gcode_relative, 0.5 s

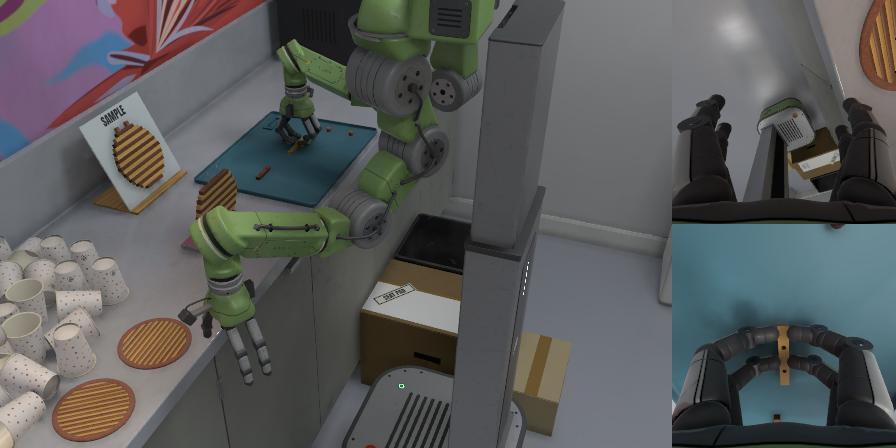R 522 -298 9, 0 -1 -100, -100 0 0, 7, tips 19 -12 130, 18 11 130, -18 11 131, -18 -12 131. L 251 517 43, 0 0 -100, 87 -50 0, 126, tips 18 74 147, 18 -74 147, -18 -74 147, -18 74 147. Base. Camera -308 1288 940, 34 -75 -56, -92 -40 -3

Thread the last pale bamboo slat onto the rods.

T1 G91 G1 X1.5 Y59.9 Z54.7 A0.0 B0.0 C0.0 S0.0
T1 M100 (thumb) 0.0 2.1 -1.9
T1 M100 (index) 0.0 -4.0 -2.0
T1 M100 (middle) 0.0 -4.0 -3.1
T1 M100 (ring) 0.0 3.0 -2.0
